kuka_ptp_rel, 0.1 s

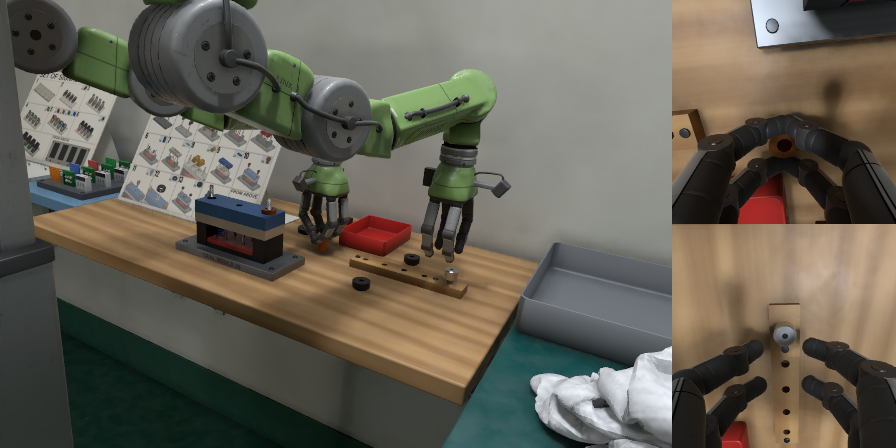R joints 16 -6 62 44 137 124 -60, 513 -324 77, 0 1 -100, -100 0 0, 31, tips 18 -24 146, 18 24 147, -18 23 147, -18 -24 146. L joints -31 17 41 32 35 -109 -32, 526 -67 33, 0 0 -100, 13 99 0, 0, tips 19 4 145, 18 -3 144, -18 -3 145, -18 3 145. Torso joints 758. Base. Camera -312 -575 388, 82 47 -32, 51 -86 7

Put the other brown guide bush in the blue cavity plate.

R: PTP_REL {A1 -0.01, A2 -0.05, A3 0.04, A4 0.03, A5 -0.02, A6 0.02, A7 0.00}
R: GRIP(31.0)
L: PTP_REL {A1 0.14, A2 -2.04, A3 3.24, A4 0.79, A5 1.47, A6 -2.84, A7 1.31}
L: GRIP(0.5)
L: SET_thumb({thumb_x -0.5, thumb_y 1.8, thumb_z 1.2})
L: SET_index({index_x 0.0, index_y -2.6, index_z 2.4})
L: SET_middle({middle_x 0.0, middle_y -2.4, middle_z 1.1})
L: SET_ring({ring_x 0.0, ring_y 2.9, ring_z 1.7})
